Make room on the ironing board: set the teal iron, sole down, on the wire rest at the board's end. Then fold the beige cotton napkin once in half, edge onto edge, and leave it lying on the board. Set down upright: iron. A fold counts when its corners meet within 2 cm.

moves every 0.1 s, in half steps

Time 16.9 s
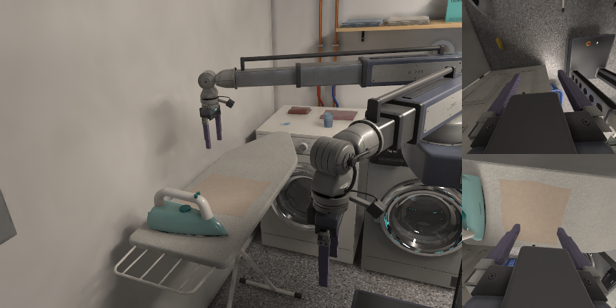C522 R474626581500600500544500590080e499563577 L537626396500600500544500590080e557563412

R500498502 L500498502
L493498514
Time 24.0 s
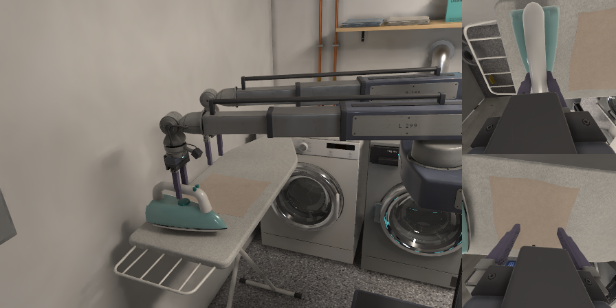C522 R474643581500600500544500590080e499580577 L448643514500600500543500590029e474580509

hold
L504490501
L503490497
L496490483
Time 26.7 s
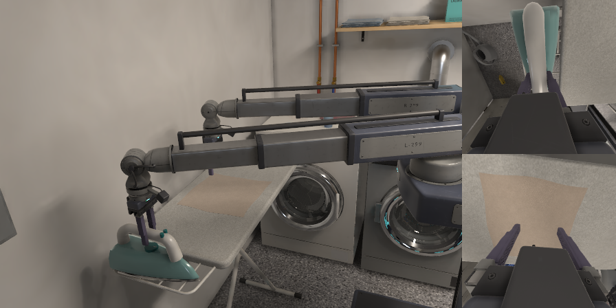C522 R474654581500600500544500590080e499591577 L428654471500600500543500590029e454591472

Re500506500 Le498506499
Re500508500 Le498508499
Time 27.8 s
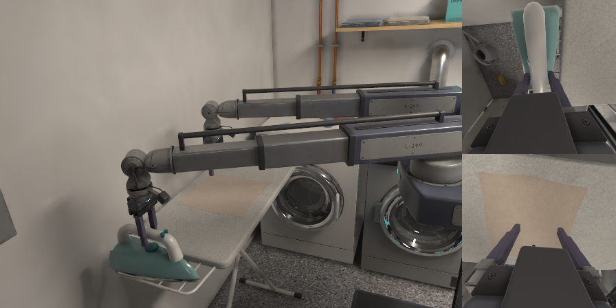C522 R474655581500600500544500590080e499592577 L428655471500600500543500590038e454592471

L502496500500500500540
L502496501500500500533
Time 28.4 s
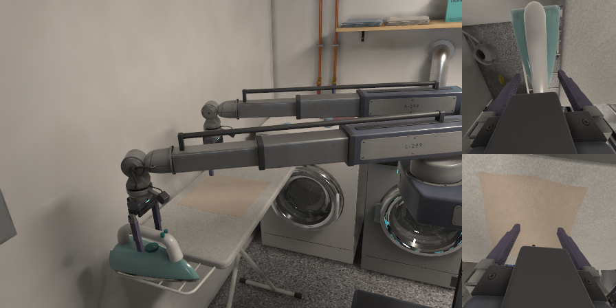C522 R474655581500600500544500590080e499592577 L428655471500600500542500591080e454592471

hold
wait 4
R502490501e500492500 L502488501e500492500
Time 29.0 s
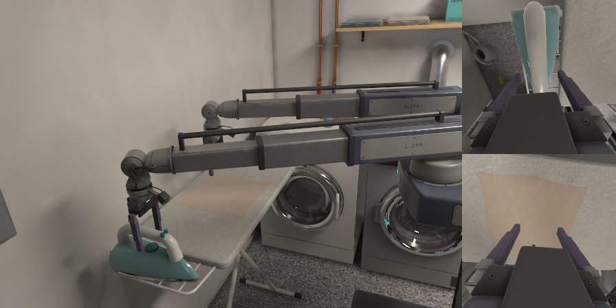C522 R474655581500600500544500590080e499592577 L428655471500600500542500591080e454592471

R502474501e500478500 L502474501e500478500
R502458501e500464500 L502456501e500464500
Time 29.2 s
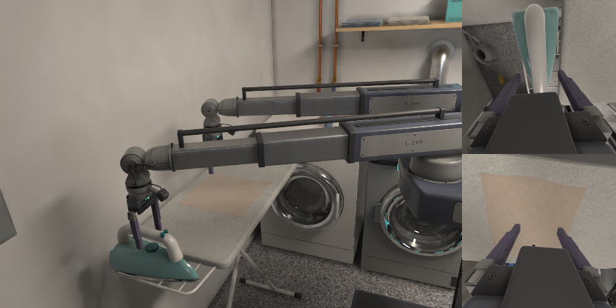C522 R474652581500600500544500590080e499590577 L428652471500600500542500591080e454590471

R502446500e500456500 L502444500e500456500
R502440500e500454500 L502438500e500454500
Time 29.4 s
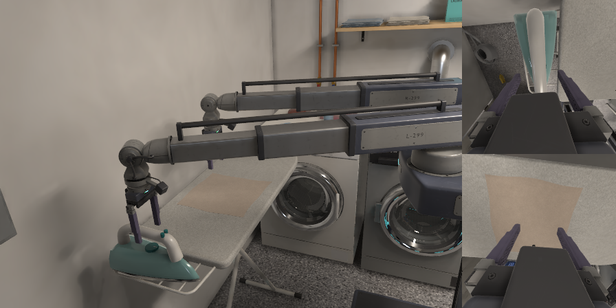C522 R474646581500600500544500590080e499585577 L428646471500600500542500591080e453585471

R502438500e500456500 L502438500e502456500
R502442501e500456500 L502440501e502456500
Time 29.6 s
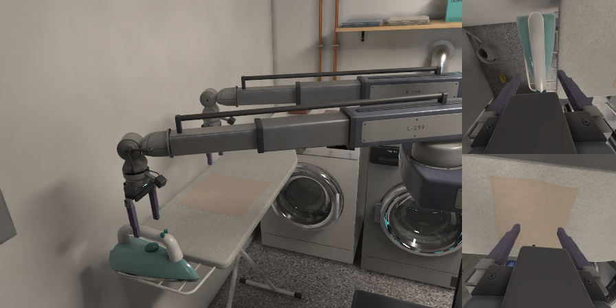C522 R474641581500600500544500590080e499580577 L428641471500600500542500591080e453580471

R502450501e500456500 L502450501e502456500
Re500472500 L502468501e502472501
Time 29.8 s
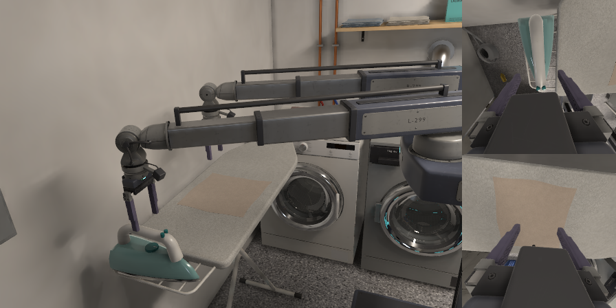C522 R474637581500600500544500590080e499575577 L428637471500600500542500591080e453575471

Le500492500
hold
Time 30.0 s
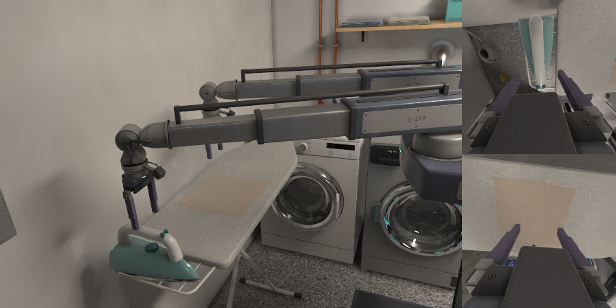C522 R474637581500600500544500590080e499574577 L428637471500600500542500591080e453574471

hold
hold
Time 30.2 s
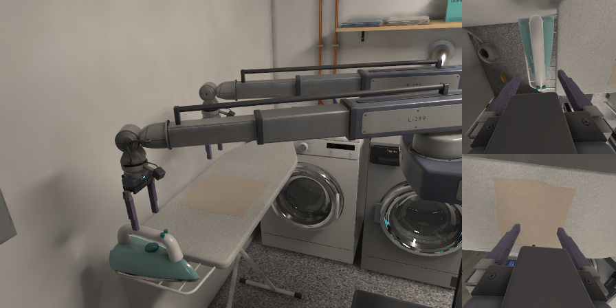C522 R474637581500600500544500590080e499574577 L428637471500600500542500591080e453574471

R507494502498492500500 L510494514502508500500
R510494506497484503500 L518494529504518499500
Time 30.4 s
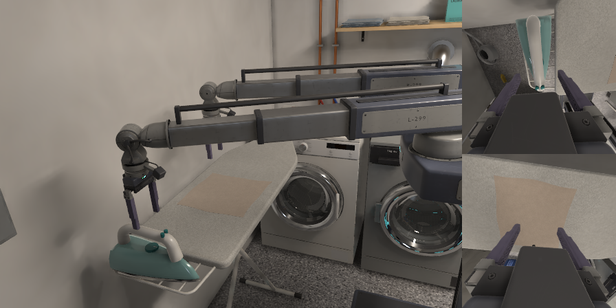C522 R474637581500600499540501592080e499574578 L429637473501600501546499589080e454574472

R513496511493474504500 L526494545506528499500
R516496515493468506500 L530496554508532498500
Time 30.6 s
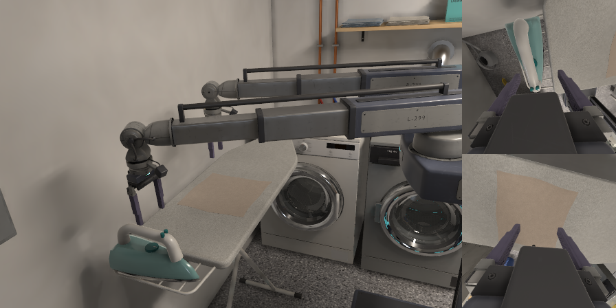C522 R475637583498600497530504595080e501574580 L432637478501600504556496583080e456574475

R517496516493466506500 L531496558510536498500
R517496512491466506500 L532496560510536498500
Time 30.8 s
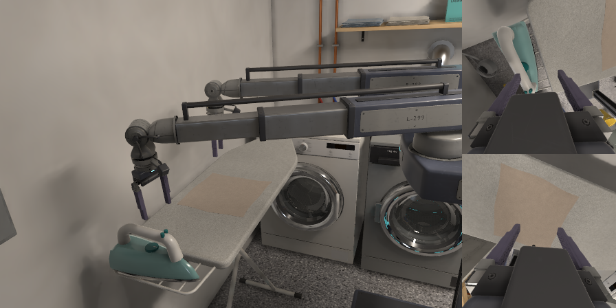C522 R477636584497600494518507598080e504574583 L435636484503600507566493575080e458574478

R516496513492466508500 L532496560510536498500
R516494515494466508500 L531494558510536499500
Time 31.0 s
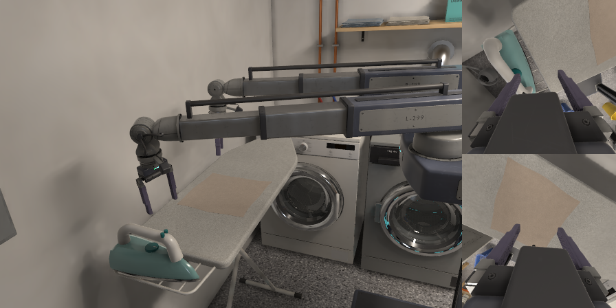C522 R479636585495599490505510599080e506574586 L438636490505599510575490565080e460574482

R516494515494466508500 L531494558510536499500
R516494515494466508500 L531494558510534499500
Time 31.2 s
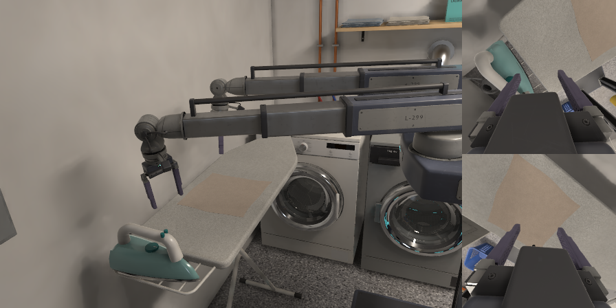C522 R480636587493599487492512599080e508574588 L441636497506599513583488554080e462574486

R518494514494466510500 L532494560511534501500
R517494512494466510500 L532492560511536501500
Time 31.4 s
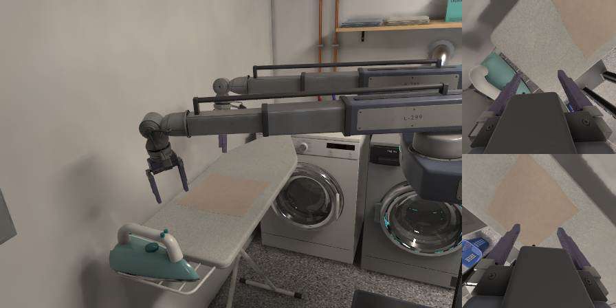C522 R482636588492598484479514597080e511574591 L444636503508598516590486542080e464574490

R516492513494466510500 L531492558513536501500
R516492515495466512500 L529492559513534503500
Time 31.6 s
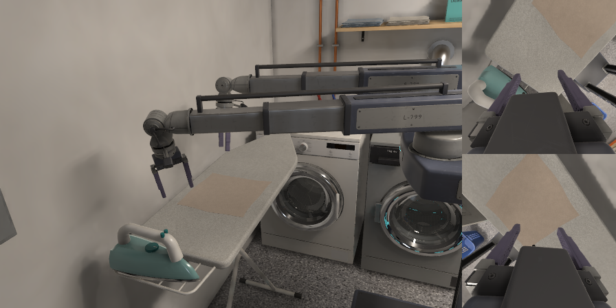C522 R483635590490598481467515593080e513574594 L447635509510598519594485529080e466574494

R516494515495466512500 L529492559513534503500
R517492512497466511500 L531492558511534503500
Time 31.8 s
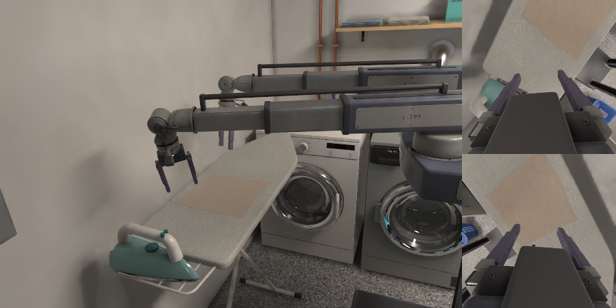C522 R485635591489597478454515588080e516574597 L450635516511597522598485516080e468574497

R516492513497468511500 L531492558512534505500
R516492513495468514500 L532490560514536505500
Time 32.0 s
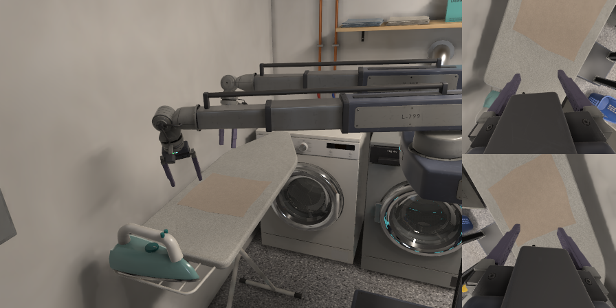C522 R486634593487596475443514581080e518574600 L453634522512596525599487503080e470574502

R516492513495468514500 L531490558514534505500
R516492513497466513500 L531490558514534505500
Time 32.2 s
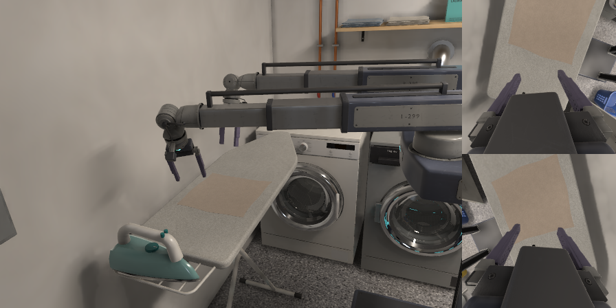C522 R487634594486595473436512576080e520574603 L456634527514595527599488493080e472574505

R516490515498466515500 L531490558514534507500
R517490512498468515500 L531490558514534507500
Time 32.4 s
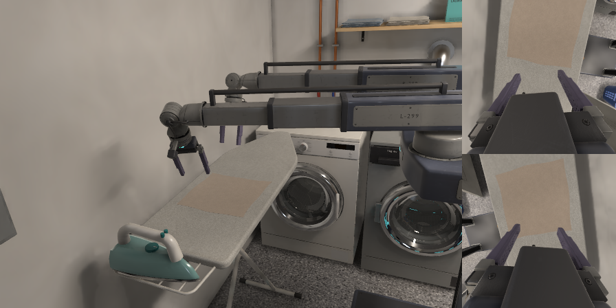C522 R489633595484594469424508564080e522574605 L460633535515594531597492476080e474574509

R518490514498468515500 L531490558514532507500
R516490513498470515500 L529490557514532507500
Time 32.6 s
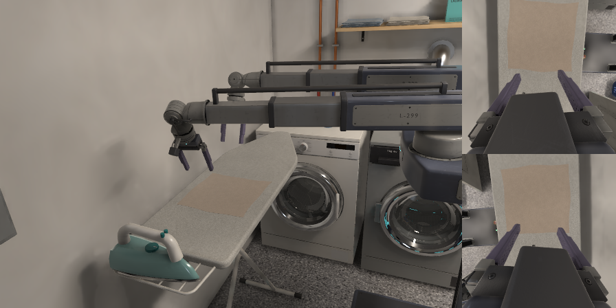C522 R491632597483593466417505555080e525574608 L463632541517593533593496464080e476574513

R511492510497476513500 L524490546512526507500
R508494506498484509500 L518492531509518504500
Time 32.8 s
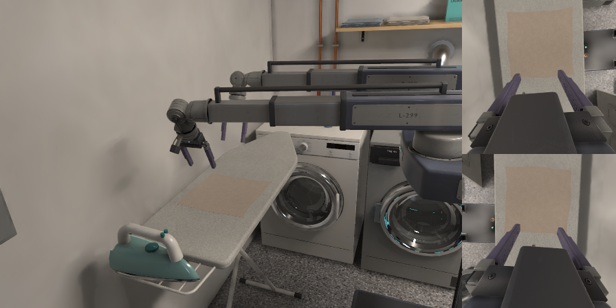C522 R492631598482592464412501548080e526574610 L465631545518592536590500456080e478574516

R505494503499490504500 L510494514
hold
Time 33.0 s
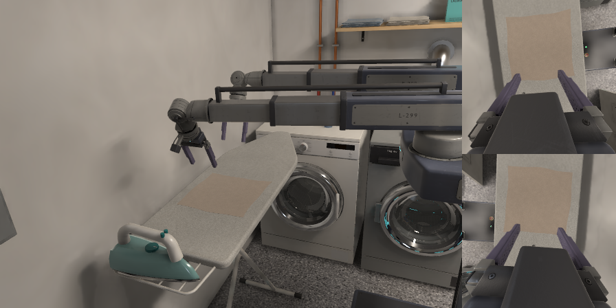C522 R492631598482591463411500545080e527574611 L466631546519591536589500454080e478574517

R502498500
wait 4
R504498499 L504496499
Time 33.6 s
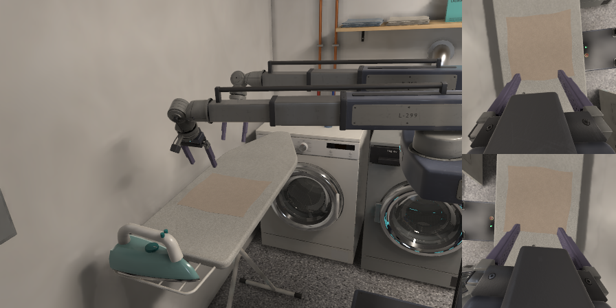C522 R492631598482591463411501546080e527574611 L465631546519591536589500454080e478574517

hold
hold
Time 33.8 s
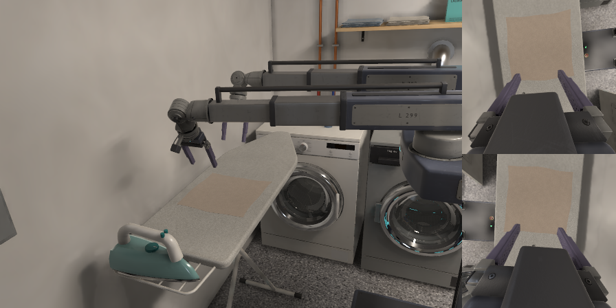C522 R492631598482591463411501546080e527574611 L466631546519591536589500454080e479574517

hold
L502498501
R502504500e500506500 L502504501e500506502
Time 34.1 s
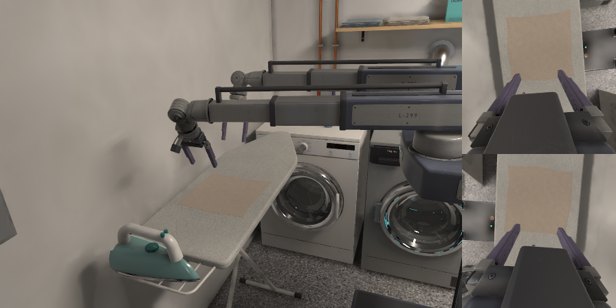C522 R492631598482591464411501546080e527574611 L466631546519591536589500454080e479574517

R502514500e500518500 L502514500e500518500
R502528500e500530500 L502528500e500530498
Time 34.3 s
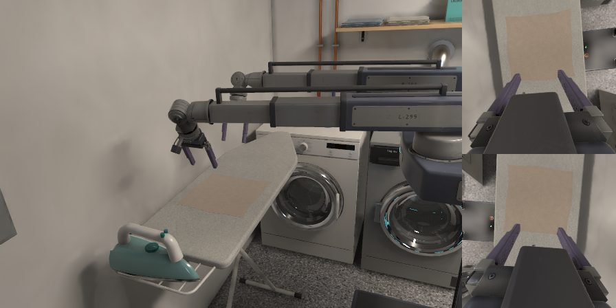C522 R492632598482591463411501546080e527575611 L466632547519591536589500454080e479575517

R502540500e500540498 L502540500e500540500
R502550500e499546496 L502550500e503546503
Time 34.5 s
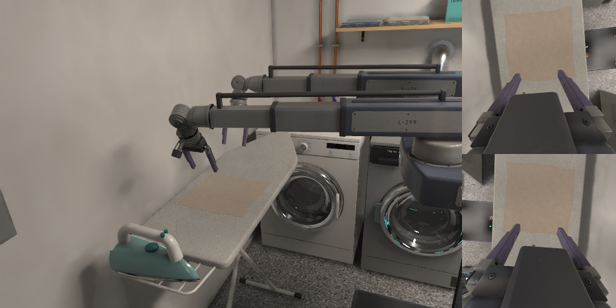C522 R492637598482591464411501546080e527580611 L466637546519591536589500454080e479580517

R502558500e496546493 L500556500e504546507
R500552500e497544497 L502552500e503544503
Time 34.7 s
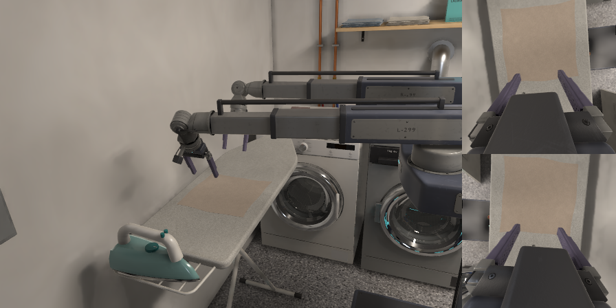C522 R492642598482592465411500546080e527585610 L466642546518592535589500454080e479585518

R500552500e500544498 L502552500e502544501
R502554501e500544498 L502554500e502544501
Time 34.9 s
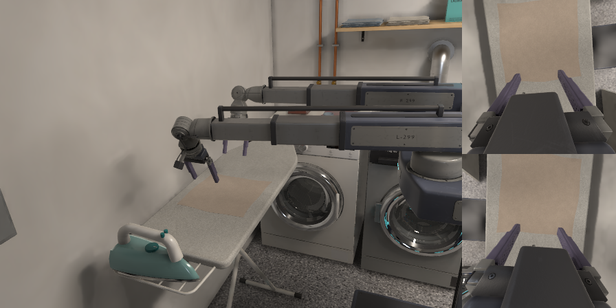C522 R492647598482592465411500546080e527590610 L466648546518592535589500454080e479590518

R502552500e501544498 L502552500e500544500
R502552500e501544498 L502552500e502544500
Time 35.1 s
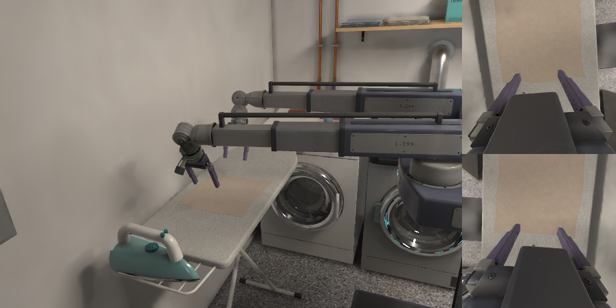C522 R492653598483592465411500546080e527595610 L466653547518592535589500454080e479595518

R502550500e502544500 L501550498e500544498
R502552500e502544500 L502550500e500544500
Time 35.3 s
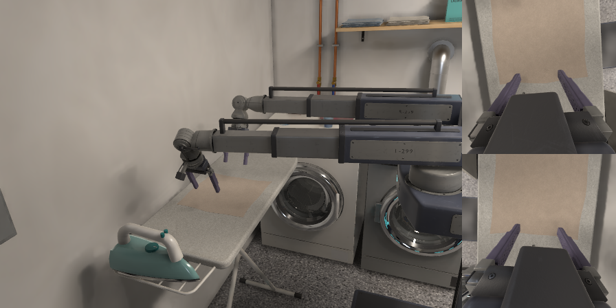C522 R492657598483592465411500546080e527600610 L466657546518592535589500454080e479600518

R502552500e500544498 L502552500e500544500
R502552500e500544498 L500552500e500544502
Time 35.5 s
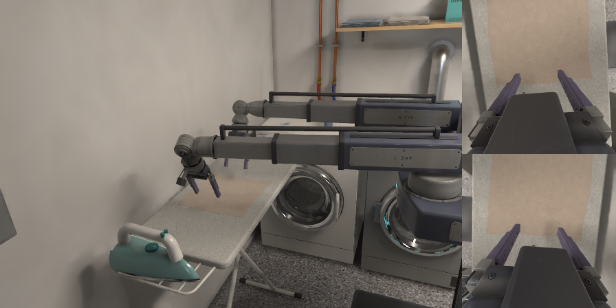C522 R492663598483592465411500546080e527605610 L466663546518592535589500454080e479605518

R502552500e500544500 L500552500e500544500
R502548500e502544501 L502548500e500544498
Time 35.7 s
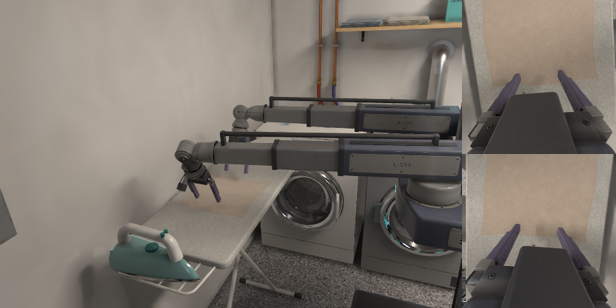C522 R492667598483592465411500546080e527610610 L466667546518592535589500454080e479610518

R502538500e504544507 L502538500e498544492
R502524501e503530505 L502524500e499530494
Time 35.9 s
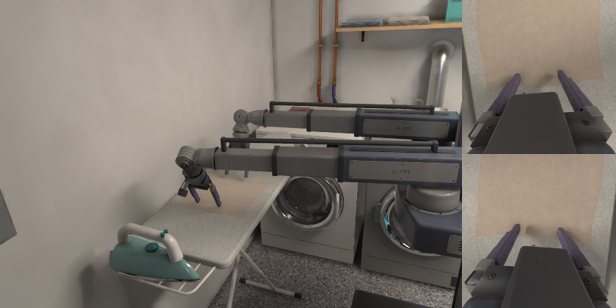C522 R492672598482591464411501546080e527614611 L466672546518591536589500454080e479614517

hold
hold
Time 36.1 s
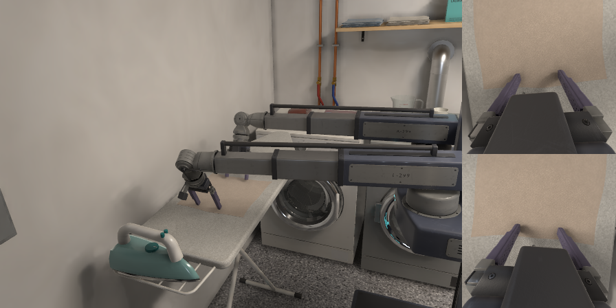C522 R492674598482591463411501546080e527616611 L466674546519591536589500454080e479616517

hold
hold
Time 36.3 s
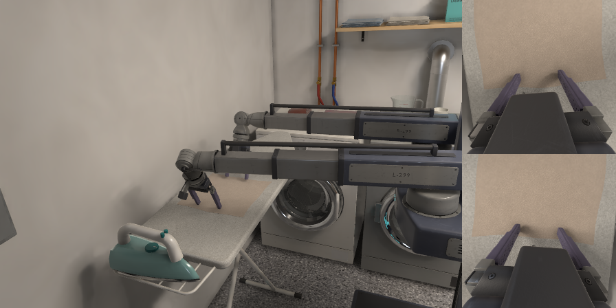C522 R492673598482591463411501546080e527616611 L466673546519591536589500454080e479616517

hold
R505498497 L505498495
R511498493500502502500 L508498490500502502500
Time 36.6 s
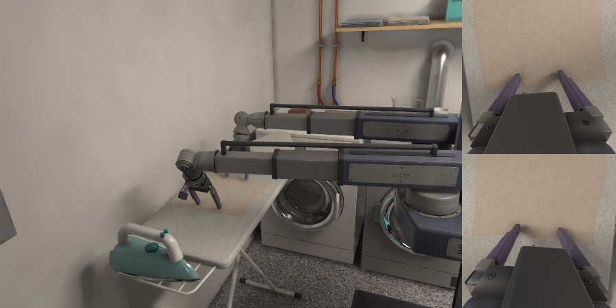C522 R493673598482591463411501546080e528616611 L466673546519591536589500454080e479616517

R509498494 L508498490
hold
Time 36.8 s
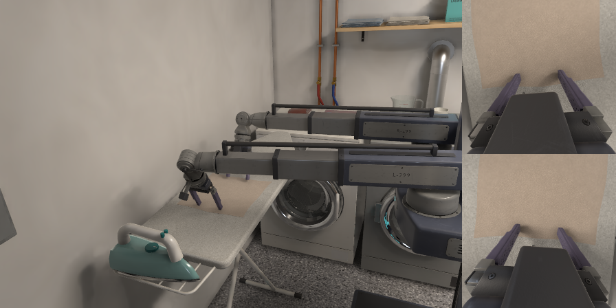C522 R494673597481591464411500546080e529616610 L467673545518591536589501454080e480616516

hold
hold
hold
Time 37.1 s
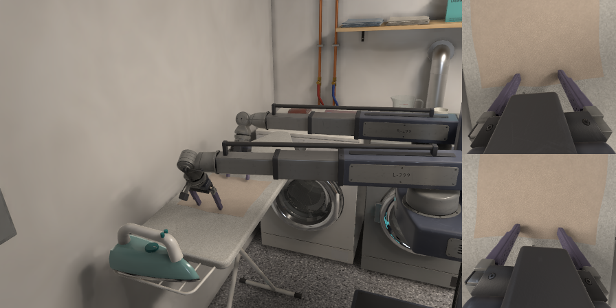C522 R494673597481591464411500546080e529616610 L467673545518591536589501454080e480616516

R502502500 L502500500
R502506500500500500500 L502504500
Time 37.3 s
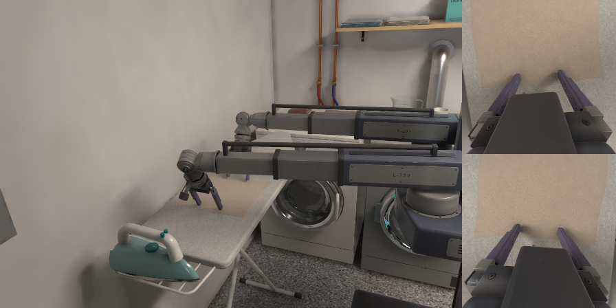C522 R494673597481591464411500546080e529616610 L467674545518591536589501454080e480616516

R502506500 L500504500
hold
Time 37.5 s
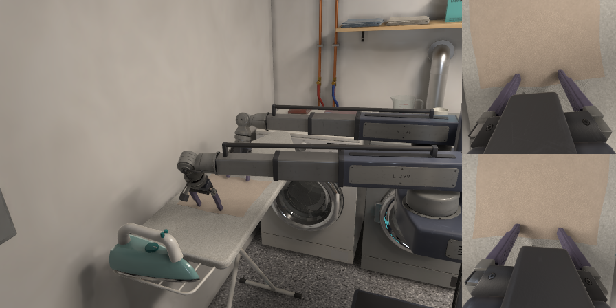C522 R494674597481591464411500546080e529617610 L467674545519591536589500454080e479617515

hold
R502500500500500500460 L500500500500500500460
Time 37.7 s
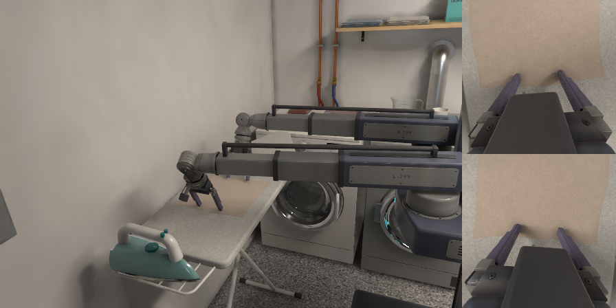C522 R494674597481591464411500546080e529617610 L467674545519591536589500454080e479617516

R502500500500500500490 L500500500500500500490
R502500500500500500490 L500500500500500502490
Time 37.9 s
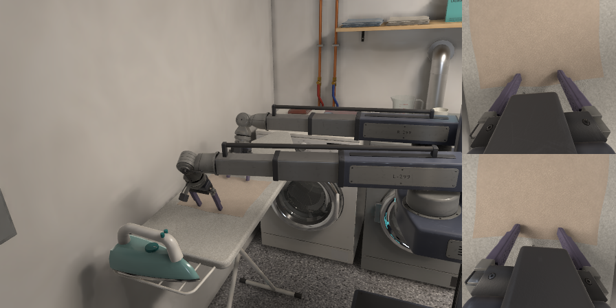C522 R494674597481591464411500546079e529617610 L467674545519591536589500453073e479617516

R502500500500500500490 L500500500500500502490
R500500500500500500490 L500500502500500500490
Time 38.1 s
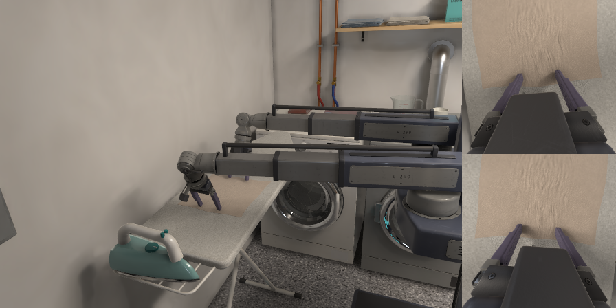C522 R494674597481591464411500546070e529617610 L467674545519591537589500454070e479617515

R500500500500500500490 L500500500500500500490
R500500500500500500490 L500500500500500502490
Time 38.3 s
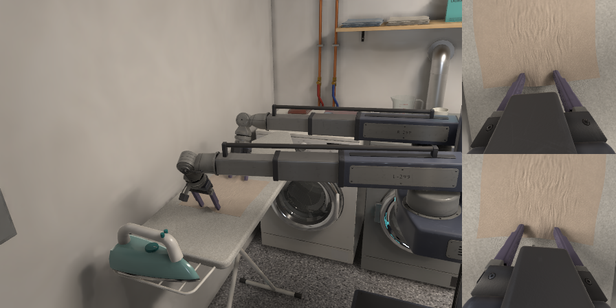C522 R494674597481591464411500546061e529617610 L467674545519591537589500453059e479617516

R500500500500500500490 L500500500500500502490
R500500500500500500490 L500500500500500500490
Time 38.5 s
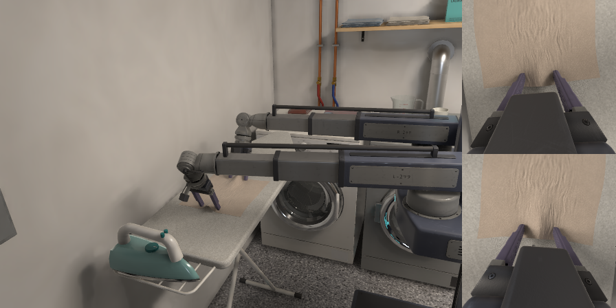C522 R494674597481591464411500546061e529617610 L467674545519591537588500453056e480617515

R500500500500500500490 L500500500500500500490
R500500500502500500490 L498500500500500500490
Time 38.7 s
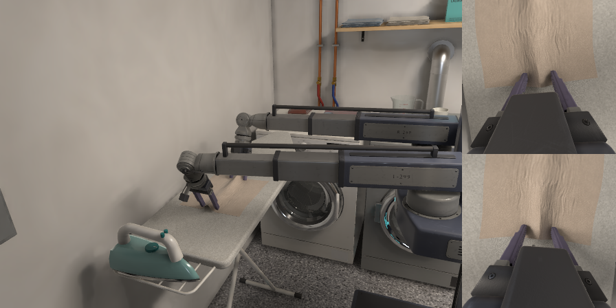C522 R494674597481591464411500546051e529617610 L467674545519591537588500453049e479617515

R500500500502500500490 L500500500500500502490
R500500500500500500490 L500500502500500502490
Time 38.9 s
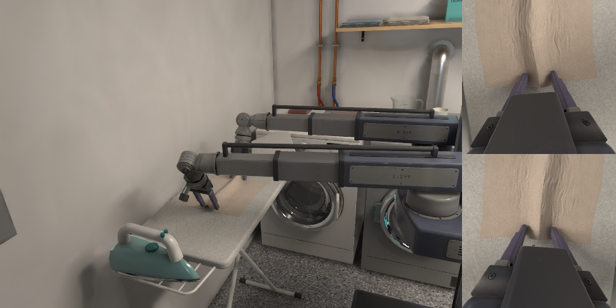C522 R494674597481591464411500546051e529617610 L467674545519591537589501453049e479617515

R499500502500500500490 L500500502500500500490
hold
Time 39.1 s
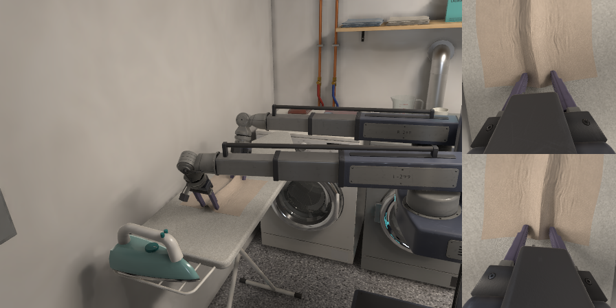C522 R494674597481591464411500546042e529617610 L467674545519591536588500453044e479617515

R500500500500500500490
R500500500500500500490 L498500500500500500490
